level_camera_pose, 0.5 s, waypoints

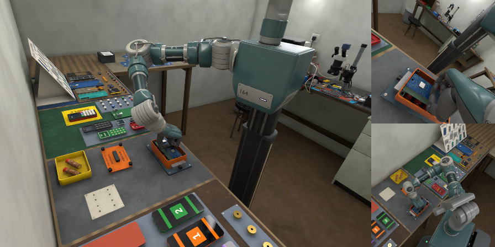R -22 545 697, 0 100 1, 84 -1 55, 4, tips 18 33 106, 18 60 108, 7 45 63, -10 43 56, -22 42 50. Base. Camera 591, 4 52 85, 100 -8 0
R494636424500600501584499555004t500500500i500500500m500500500r500500500l500500500 B500500500

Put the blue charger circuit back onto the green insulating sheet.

R494639424500600502584499555000t500502499i501497499l501499501 B500500501
